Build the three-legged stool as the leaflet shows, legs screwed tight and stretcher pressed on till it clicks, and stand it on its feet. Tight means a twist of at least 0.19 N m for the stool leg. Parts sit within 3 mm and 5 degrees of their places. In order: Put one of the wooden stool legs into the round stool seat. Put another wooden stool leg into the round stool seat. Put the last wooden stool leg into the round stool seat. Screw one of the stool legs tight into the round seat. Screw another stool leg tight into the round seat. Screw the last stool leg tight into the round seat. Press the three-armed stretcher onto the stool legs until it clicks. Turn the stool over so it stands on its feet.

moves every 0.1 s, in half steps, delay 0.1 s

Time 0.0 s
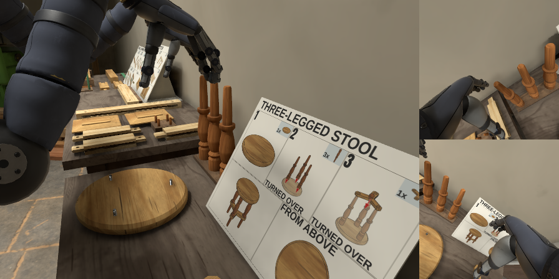C522 R484524382500600500593500538096t515488623i521606624m504606625r487607622l472604602e440537326 L479538480500600500407500462096t515512623i521394624m504394625r487393622l472396602e387529473

hold
L488474496
L474436488
L464412484
L460406482
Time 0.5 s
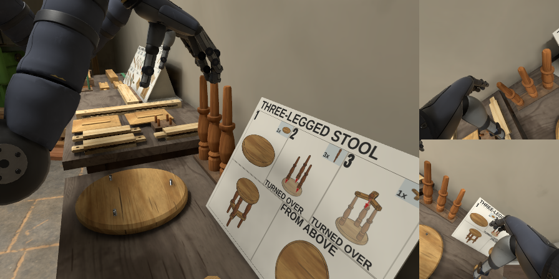C522 R484525382500600500593500538096t515488623i521606624m504606625r487607622l472604602e440537326 L475529478500600500407500462096t515512623i521394624m504394625r487393622l472396602e387528474

L460406484
L460406484e531460535
L460404484e521438562
L460404484e504404594
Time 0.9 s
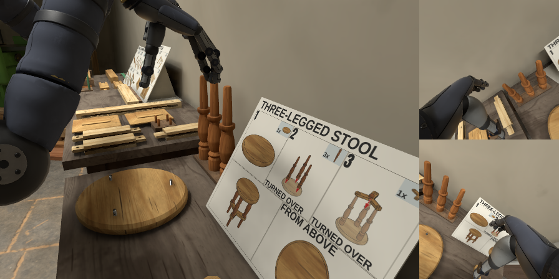C522 R484525382500600500593500538096t515488623i521606624m504606625r487607622l472604602e440537326 L466509474501600500407501462096t515512623i521394624m504394625r487393622l472396602e393522479

L460404484e492376608
L458406483e485368597
L467430489e487402561
L485468494e492454525
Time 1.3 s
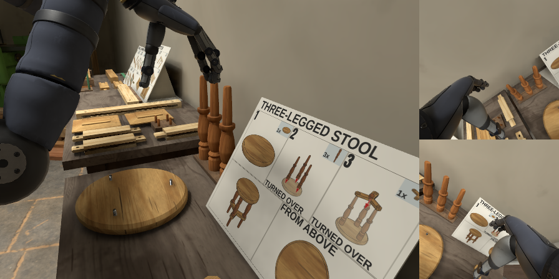C522 R484524382500600500593500538096t515488623i521606624m504606625r487607622l472604602e440537326 L458488471501600501407501462096t515512623i521394624m504394625r487393622l472396602e393498499

hold
hold
hold
R500502500 L500504502
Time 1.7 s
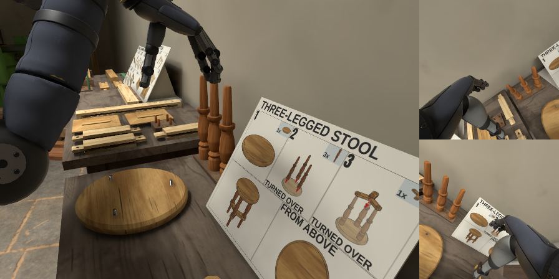C522 R484525382500600500593500538096t515488623i521606624m504606625r487607622l472604602e439537326 L457487471500600500407500462096t515512623i521394624m504394625r487393622l472396602e392493503

R498512500e502514500 L500514500e500514500
R498526500e502530502 L500526500e502528500
R500538500e500540502 L500538500e502538500
R502548500e495544495 L500548500e496544499
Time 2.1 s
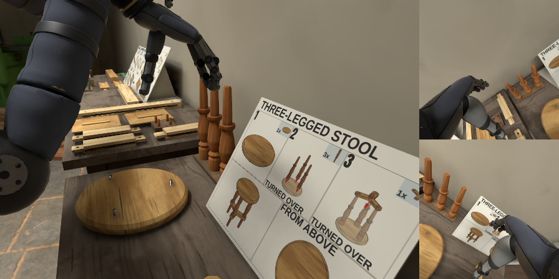C522 R484529382500600500593500538096t515488623i521606624m504606625r487607622l472604602e439540326 L457491471500600500407500462096t515512623i521394624m504394625r487393622l472396602e391496503

R500552500e493544493 L500552500e494546499
R500546500e496542497 L500544500e498542500
R500540500e500540500 L498540500e500540500
R500540500e500540500 L500540498e500540500
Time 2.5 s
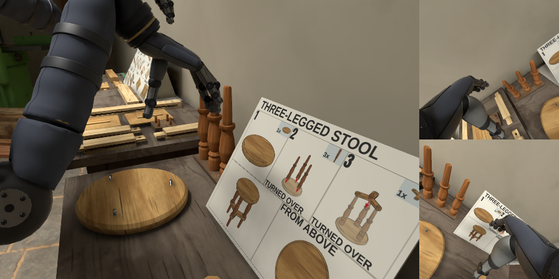C522 R484539382500600500593500538096t515488623i521606624m504606625r487607622l472604602e438549325 L457501471500600500407500462096t515512623i521394624m504394625r487393622l472396602e391505503

R500538500e502540500 L500538500e502538500
R500540500e500542500 L500540500e500540500
R498540500e500542500 L500540500e500542500
R498538498e502540500 L500538500e502540500
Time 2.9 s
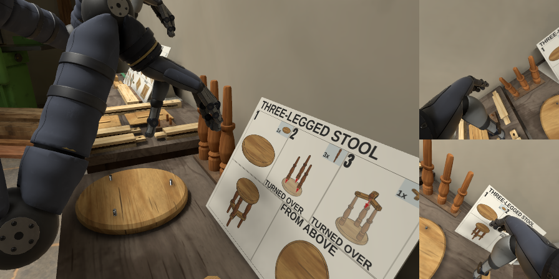C522 R484548382500600500593500538096t515488623i521606624m504606625r487607622l472604602e438558325 L457510471500600500407500462096t515512623i521394624m504394625r487393622l472396602e391514503

R500540498e500542500 L500540500e500542500
R500542500e500542500 L500542498e500542500
R500542500e500542500 L500542498e500542500
R500534500e503540505 L500534500e504538501
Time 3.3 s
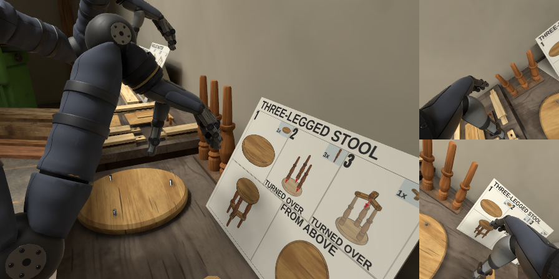C522 R484557382500600500593500538096t515488623i521606624m504606625r487607622l472604602e438567325 L457519471500600500407500462096t515512623i521394624m504394625r487393622l472396602e391523503

R500524500e511534510 L500524500e508530499
hold
hold
L498500500
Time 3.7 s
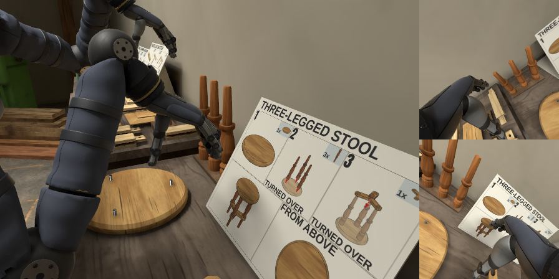C522 R484561382500600500593500538096t515488623i521606624m504606625r487607622l472604602e440574326 L457524471500600500407500462096t515512623i521394624m504394625r487393622l472396602e392530503

hold
hold
hold
B500500505
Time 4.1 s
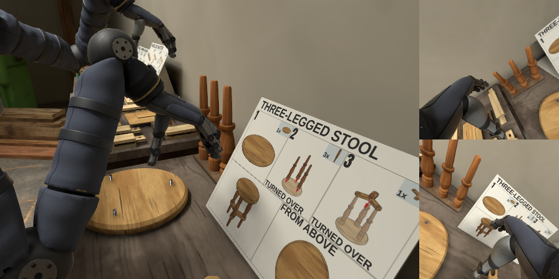C522 R484561382500600500593500538096t515488623i521606624m504606625r487607622l472604602e440574326 L457524471500600500407500462096t515512623i521394624m504394625r487393622l472396602e392529503

B500500514
B500500525
L498500502 B500500536
R499500504 L497500504 B500500545
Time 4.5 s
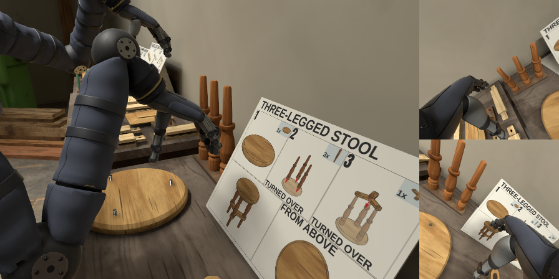C522 R483561388500600500591500542096t515488623i521606624m504606625r487607622l472604602e441574329 L452524475500600500409500458096t515512623i521394624m504394625r487393622l472396602e387529504

B500500554
B500500561
L498500500 B500500567
B500500572
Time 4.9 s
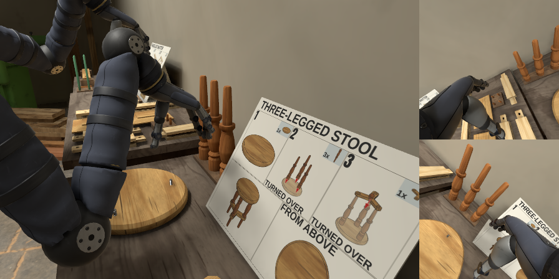C522 R479561408500600500582500557096t515488623i521606624m504606625r487607622l472604602e448574341 L433524488500600500418500443096t515512623i521394624m504394625r487393622l472396602e366529505

R498500500 B500500577
B500500579
B500500579
B500500578
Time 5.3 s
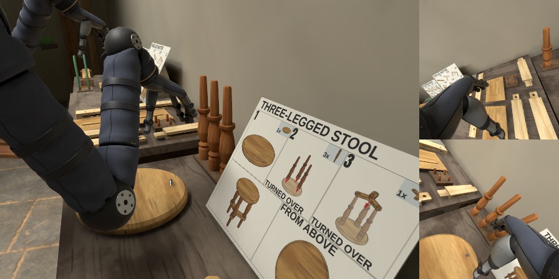C522 R468561433500600500567500575096t515488623i521606624m504606625r487607622l472604602e453574360 L404524501500600500433500425096t515512623i521394624m504394625r487393622l472396602e335529501

R500500500 B500500577
B500500573
B500500567
B500500561
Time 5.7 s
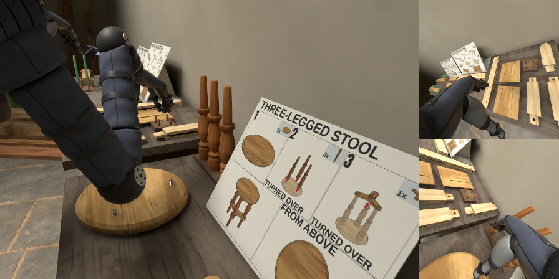C522 R452561454500600500548500588096t515488623i521606624m504606625r487607622l472604602e453574381 L375524506500600500452500412096t515512623i521394624m504394625r487393622l472396602e307530490

B500500553
B500500544
R502500498 B500500535
L502500500 B500500525
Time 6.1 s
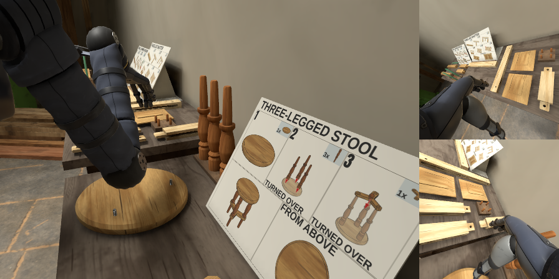C522 R438561466500600500534500594096t515488623i521606624m504606625r487607622l472604602e451574395 L354524505500600500466500406096t515512623i521394624m504394625r487393622l472396602e288530479

B500500514
R502500498 L504500501 B497500505
B486500500
L503498496 B471500499
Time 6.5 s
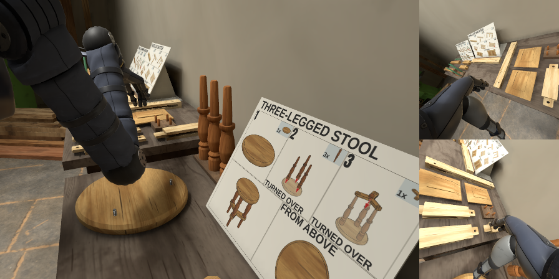C522 R435562468500600500531500595096t515488623i521606624m504606625r487607622l472604602e450574398 L350524504500600500470500405096t515512623i521394624m504394625r487393622l472396602e283530474

B461500499
B460500500
B467500500
B483500500
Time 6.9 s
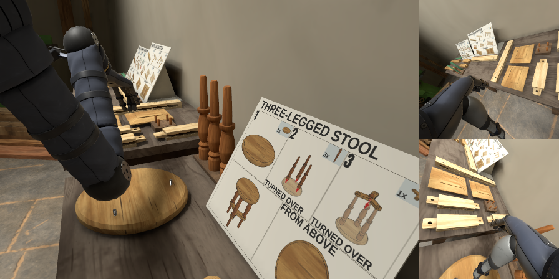C522 R430561451500600500531500595096t515488623i521606624m504606625r487607622l472604602e445574384 L344523487500600501470501405096t515512623i521394624m504394625r487393622l472396602e279529461

B496500495
B501500485
B501500473
R501498494 B500500461
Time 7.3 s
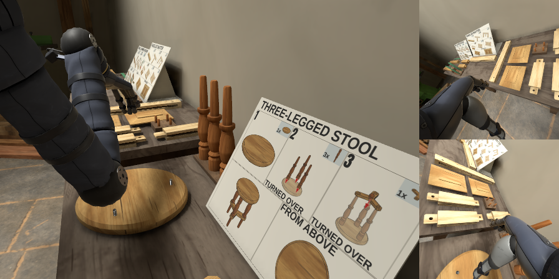C522 R432562449500600499533500594096t515488623i521606624m504606625r487607622l472604602e444574378 L348524488500600500467500406096t515512623i521394624m504394625r487393622l472396602e279530458

R503498492 L503496494 B500500450
B500500441
B500500434
B500500429
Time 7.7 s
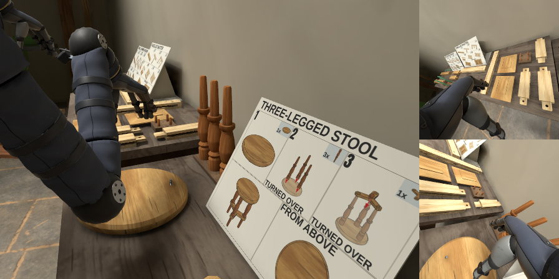C522 R446562436500600500548500588096t515488623i521606624m504606625r487607622l472604602e447574366 L369524487500600500452500412096t515512623i521394624m504394625r487393622l472396602e295529469

B500500425
L501498496 B500500423
R500500498 B500500423
B500500425
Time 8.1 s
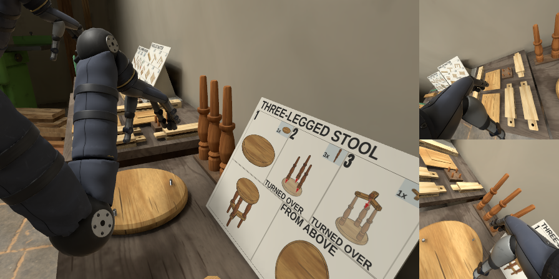C522 R462561414500600500567500575096t515488623i521606624m504606625r487607622l472604602e447574347 L399524482500600500434500425096t515512623i521394624m504394625r487393622l472396602e323529481

B500500429
B500500436
B500500444
B500500453
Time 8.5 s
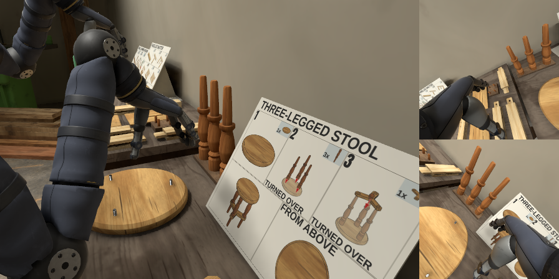C522 R472562392500600500580500559096t515488623i521606624m504606625r487607622l472604602e444574328 L425524471500600500420500441096t515512623i521394624m504394625r487393622l472396602e351529486

L498500502 B500500464
R500498502 B500500475
R497498504 L496500501 B500500487
R497500504 L496500501
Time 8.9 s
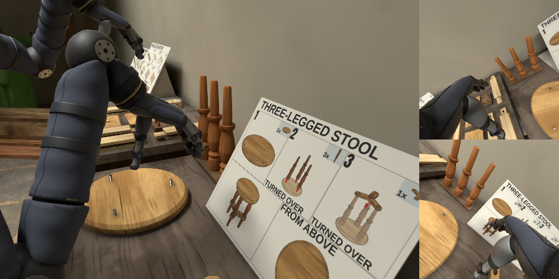C522 R476561381500600500586500551096t515488623i521606624m504606625r487607622l472604602e440574319 L436524464500600500414500449096t515512623i521394624m504394625r487393622l472396602e366529486

hold
hold
hold
hold
